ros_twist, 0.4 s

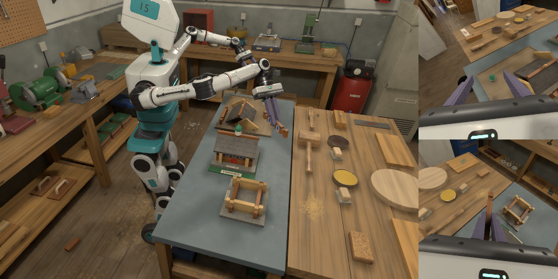R 657 -248 266, 32 -59 -74, -88 -47 0, 15. L 595 470 206, 64 -45 -62, -57 -82 0, 89. Base. Camera 481 -1260 881, -10 80 -59, 99 12 1

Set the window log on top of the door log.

right_twist: {linear: {x: -0.104, y: -0.161, z: -0.073}, angular: {x: -0.01, y: 0.01, z: -0.45}}
right_gripper: {position: 0.000}
left_twist: {linear: {x: 0.000, y: 0.000, z: 0.000}, angular: {x: 0.00, y: 0.00, z: 0.00}}
left_gripper: {position: 0.089}
cmd_vel: {linear: {x: 0.000, y: 0.000}, angular: {z: 0.000}}
